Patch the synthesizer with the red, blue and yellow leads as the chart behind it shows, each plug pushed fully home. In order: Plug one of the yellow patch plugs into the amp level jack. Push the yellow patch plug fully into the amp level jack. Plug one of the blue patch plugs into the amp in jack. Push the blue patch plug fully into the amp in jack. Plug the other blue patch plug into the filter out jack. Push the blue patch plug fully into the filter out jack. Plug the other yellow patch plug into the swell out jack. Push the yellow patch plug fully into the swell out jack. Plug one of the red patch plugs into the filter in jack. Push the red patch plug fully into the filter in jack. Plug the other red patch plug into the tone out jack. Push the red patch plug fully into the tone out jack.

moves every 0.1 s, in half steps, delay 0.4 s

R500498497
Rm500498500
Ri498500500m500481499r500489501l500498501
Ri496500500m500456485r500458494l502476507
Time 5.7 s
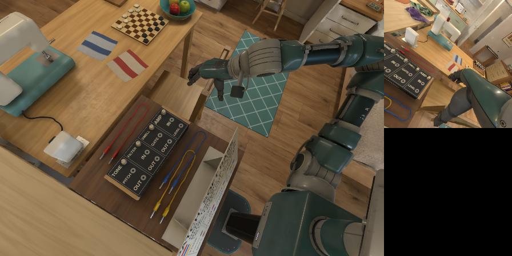C567 R530622333500600499413500549096t515488623i521606624m504606625r487607622l472604602e635568328

Ri495500500m502446462r502437467l506446496
Rm502460457r503451448l507440468
Ri498500500m502484470l505463455
Rl501490466
Rm500499494
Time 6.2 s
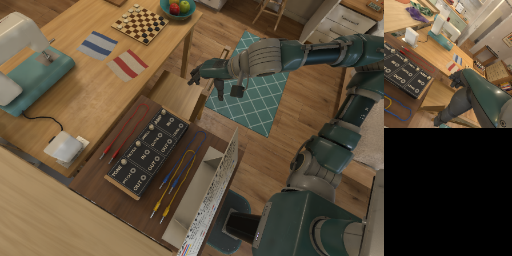C567 R530622333500600499413500549080t515488623i517606624m504560608r488561612l474575609e635568328

Ri500499500m500500496r500501495l500501494
R503498495503496500500t500506501i500494501
R508496494504492502500t500511501i500489501
R514494492507484502500t500512501i500486498r500500499
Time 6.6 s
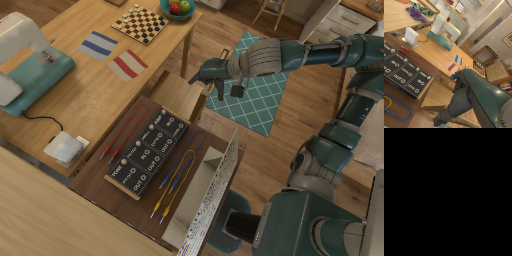C567 R530622333500600499413500549072t515488623i515605624m506544577r490539570l478538563e635568328

R518490488510476502500t500511499i500486492
R526486484514466504500t500511493i500486484
R532482482516458507500t500513485i500489486
R535482482518456506500t500510484i500497492
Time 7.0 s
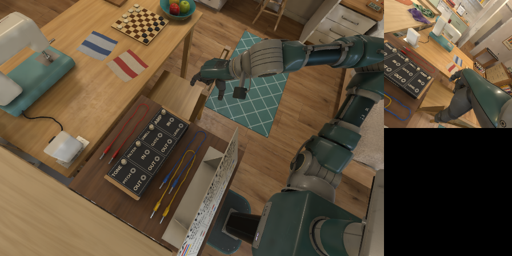C567 R532622332499600502410498543055t515498624i515593625m506544575r490540566l479539560e637570328

R535482482518456506500t500504491i501497497
R532484482517458505500t500504495
R527486483514462504500t500503499i500497499m500500499e487632538
R523488484515466503500t500500499i500499500e442660549
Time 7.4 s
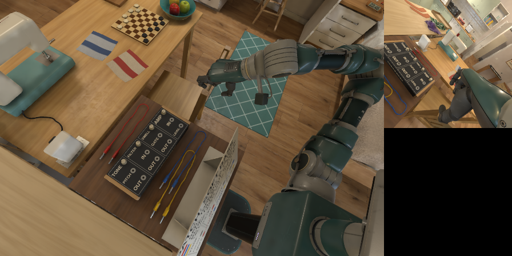C567 R538619330493599512402491517031t516514611i516577608m506544575r490540566l479539560e646585332

R523488484515464503500t501501500e415662545
R528486487517460505500
R534482485518458503500m500500501
R537482483518456503500
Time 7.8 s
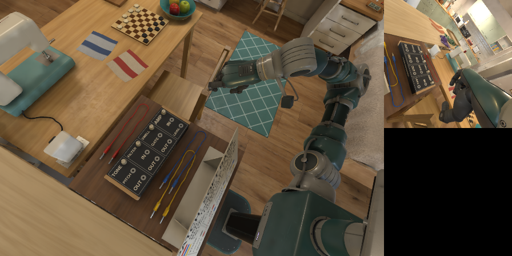C567 R543616327484597520402487488027t516517607i516575607m506544574r490540566l479539560e643611340

R539482482519456505500
R536484484518456506500
R534484485517456505500
R537484486518454503500
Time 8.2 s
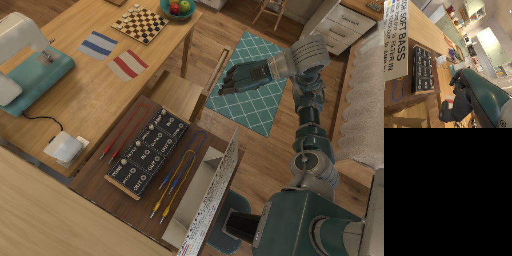C567 R549612324474593525411486457026t517518607i516575607m506544574r490540566l479539560e631631343

R537484486518454503500e499506498
R536484484518454503500e512498498
R533484484517458505500e512496498
R528486487514464504500e504496499
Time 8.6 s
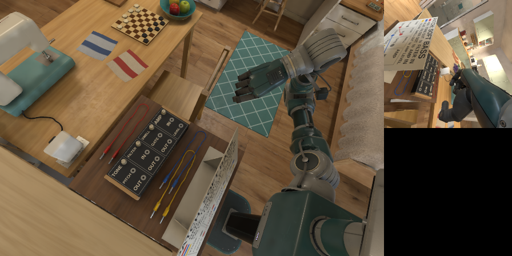C567 R556609322461588526430490429026t517518607i516575607m506544575r490540566l479539560e627637343

R521490491510474502500e509496498
R514492492507482502500e513494497
R508496494506490501500
hold
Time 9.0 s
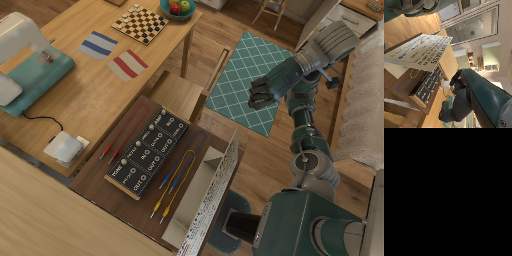C567 R562606319450583523455497411026t517518607i516575607m506544575r490540566l479539560e629636343

hold
hold
hold
hold
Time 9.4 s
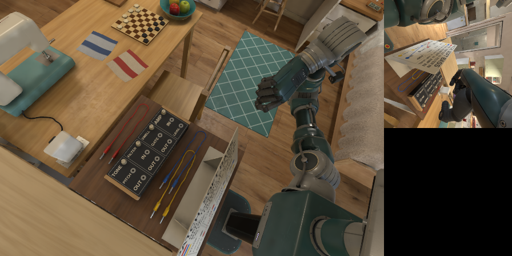C567 R564605319447582522463501407026t517518607i516575607m506544575r490540566l479539560e631634343

hold
R501498494
R501498492
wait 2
R500498497
hold
R500494497
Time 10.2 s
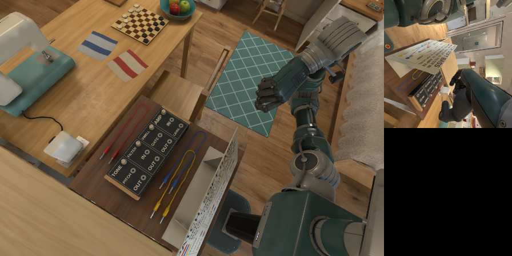C567 R564605318447582522463501407026t517518607i516575607m506544575r490540566l479539560e631634343

R500484497e497490500
R500470497e497478500
R500456497500500500500e499462498
R502446496e503452500
R502446496e503450500
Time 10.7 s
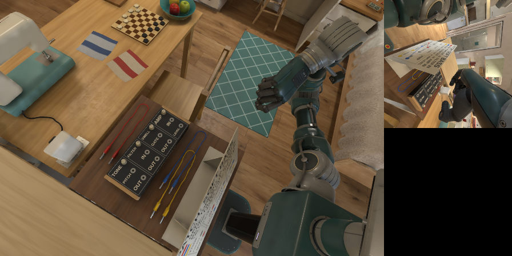C567 R564603318447582522463500407026t517518607i516575607m506544575r490540566l479539560e631632343

R500452497e500458500
R500458497e494464499
R499458496e494466499
R499454496e497462500
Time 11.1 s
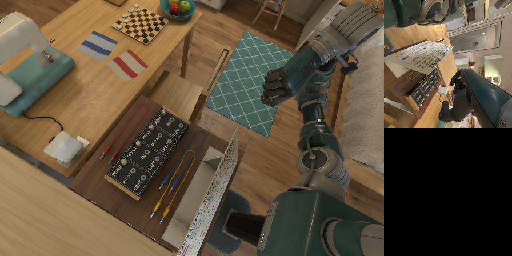C567 R564593318447582522463500407026t517518607i516575607m506544575r490540566l479539560e632622343

R500452497e497458500
R500454497e496462501
R500460497e494468499
R500458497e497466500
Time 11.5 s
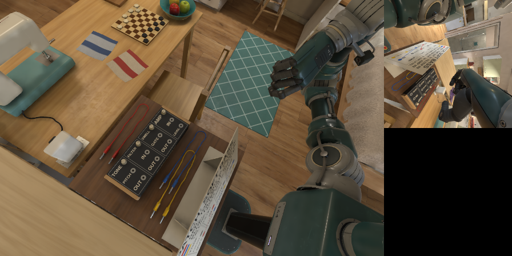C567 R564584318447582522463500407026t517518607i516575607m506544575r490540566l479539560e632613343

R502458496e497464500
R501460494e497468500
R499472496e489484499
R500486497
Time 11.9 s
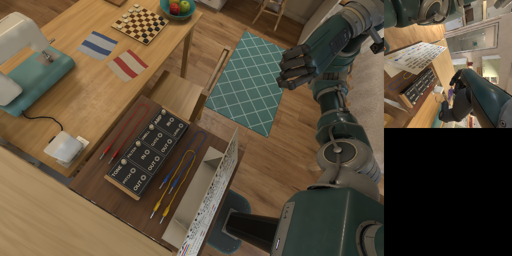C567 R564575318447582522463500407026t517518607i516575607m506544575r490540566l479539560e632604343

hold
hold
hold
hold
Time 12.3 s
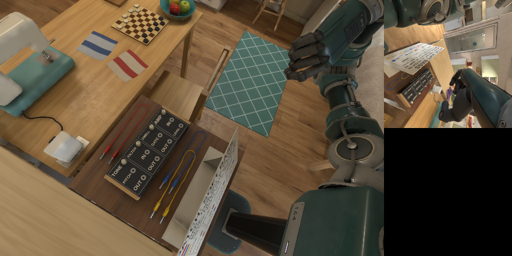C567 R564570318447582522463500407026t517518607i516575607m506544575r490540566l479539560e631599343

hold
B498498504
B494495511
B489491520
B485488528
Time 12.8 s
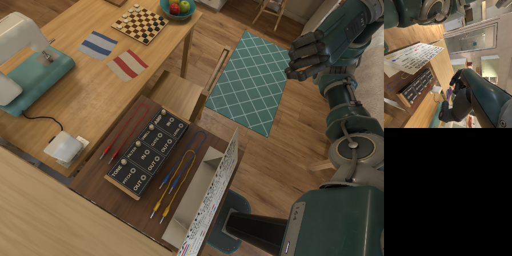C567 R564570318447582522463500407026t517518607i516575607m506544575r490540566l479539560e631599343

B481484537
B477480545
B473476552
B470473559
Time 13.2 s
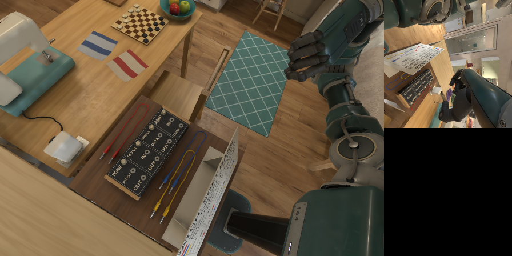C567 R564570317446582520466500406026t517518607i516575607m506544575r490540566l479539560e629599345

B467470565
B464467571
B462464576
B460463580
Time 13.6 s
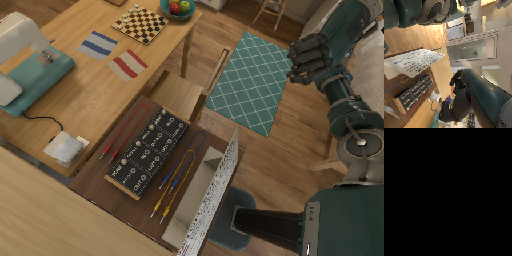C567 R564570315444582512479500402026t517518607i516575607m506544575r490540566l479539560e625599352

B459461583
B458460585
B457459587
B457459587
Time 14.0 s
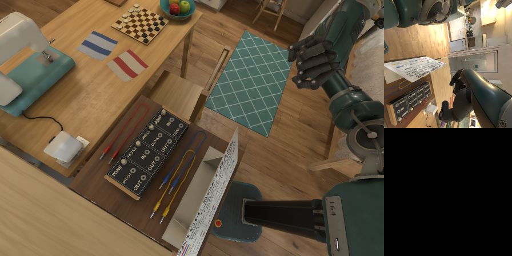C567 R565570312443582500500500400026t517518607i516575607m506544575r490540566l479539560e616599360

B457460587
B458460585
B459461583
B460463580
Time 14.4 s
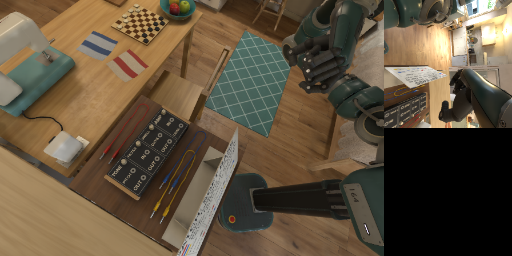C567 R567570308444582486524500403026t517518607i516575607m506544575r490540566l479539560e605599368

B462465576
B464467571
B467470566
B470473560
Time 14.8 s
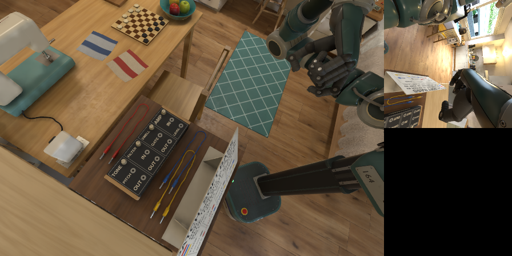C567 R570570305449582473547500412026t517518607i516575607m506544575r490540566l479539560e592599372

B473476553
B476479545
B480483538
B485487530
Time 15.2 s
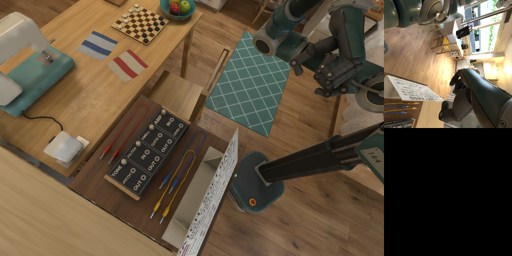C567 R572570303456582463564500423026t517518607i516575607m506544575r490540566l479539560e581599373

B489491521
B494495512
hold
B500496502
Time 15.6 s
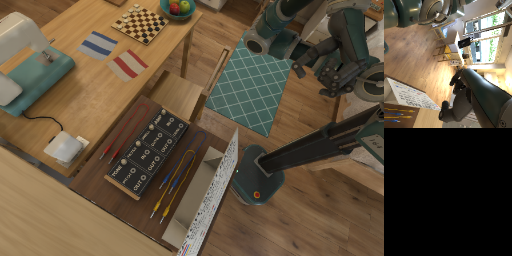C567 R574570302461582458573500432026t517518607i516575607m506544575r490540566l479539560e574599372

B500491503
B500483507
B500477509
R501500502 B500471512
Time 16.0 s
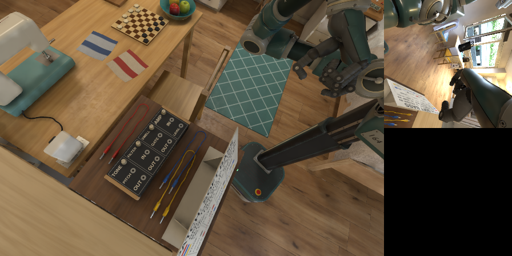C567 R574570301462582457575500434026t517518607i516575607m506544575r490540566l479539560e573599372

B501467514
B501462516
B501458517
B501455519
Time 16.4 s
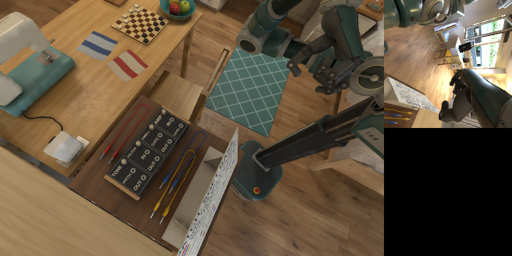C567 R569570305463582456576500436026t517518607i516575607m506544575r490540566l479539560e565599376

B501453520
B501451521
B501450521
B502449521
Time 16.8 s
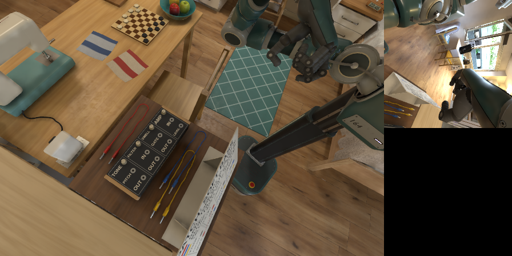C567 R558570311465582455579500439026t517518607i516575607m506544575r490540566l479539560e550599383

B502449521
B501450520
B501453520
B501455519
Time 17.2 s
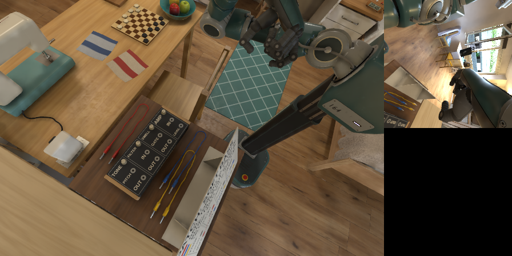C567 R544570319468582453583500444026t517518607i516575607m506544575r490540566l479539560e531599390

B501459518
B501462515
B501467513
B500472512
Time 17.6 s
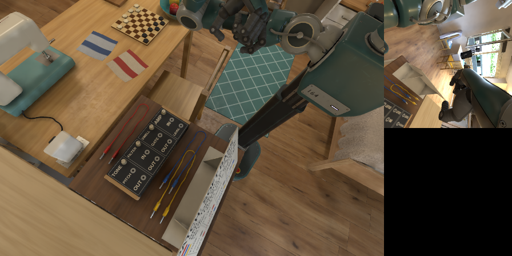C567 R529570325471582451586500449026t517518607i516575607m506544575r490540566l479539560e512599395

B500478510
B500483507
B500489504
hold
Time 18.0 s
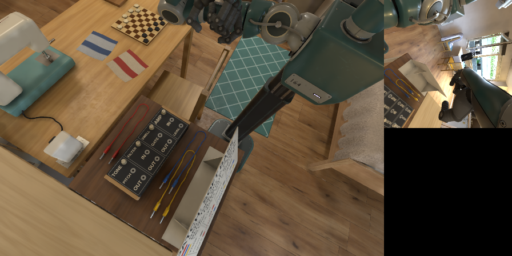C567 R517570330473582449588500453026t517518607i516575607m506544575r490540566l479539560e499598399

hold
hold
hold
hold
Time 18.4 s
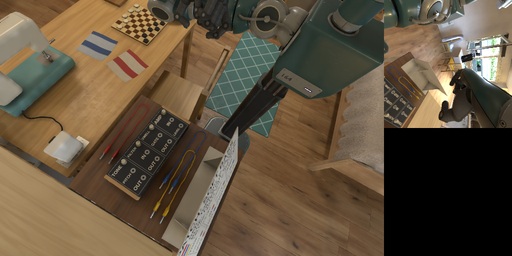C567 R513570331474582449589500455026t517518607i516575607m506544575r490540566l479539560e494598400

R501508494
R499520483
R498540466
R495556453
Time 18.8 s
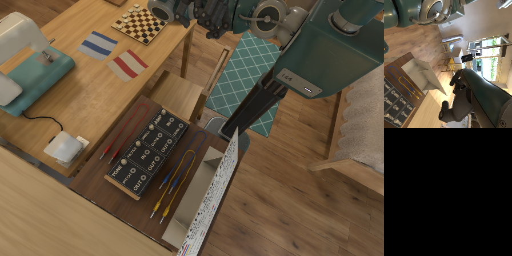C567 R513570331473582449589501454026t517518607i516575607m506544575r490540566l479539560e494599400

R492572442
R490580436
R489584432
R491582431
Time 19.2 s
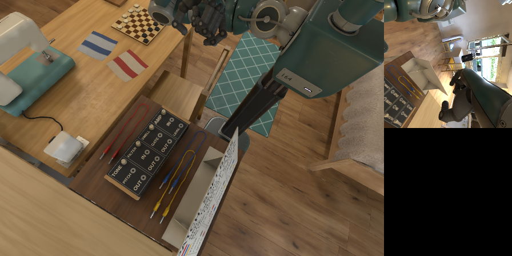C567 R512576327474582449589500454026t517518607i516575607m506544575r490540566l479539560e495605397

R491582431
R491584431
R488584430
R488584430497502500500
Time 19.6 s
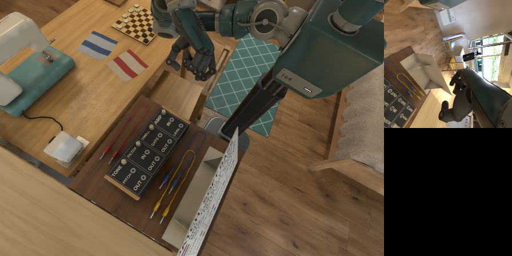C567 R509593313474582450589500454026t517518607i516575607m506544575r490540566l479539560e498616393

R488584430
R489584432
R488584430
R488584430
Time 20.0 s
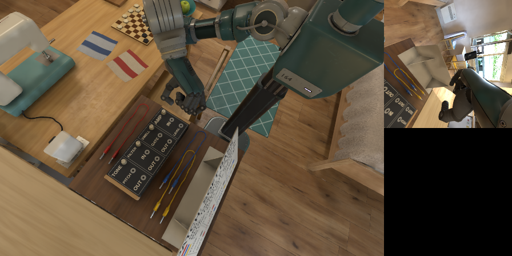C567 R506611299474582450589501454026t517518607i516575607m506544575r490540566l479539560e501625388

R488584430
R488584430
R487584429e524536453
R487584429
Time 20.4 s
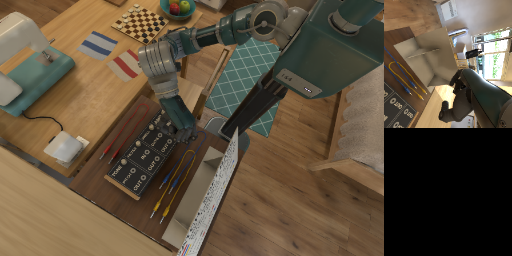C567 R503629284474582450589500454026t517518607i516575607m506544575r490540566l479539560e505633382

R488584430
R486584432498502501500
R485584433
R486580434
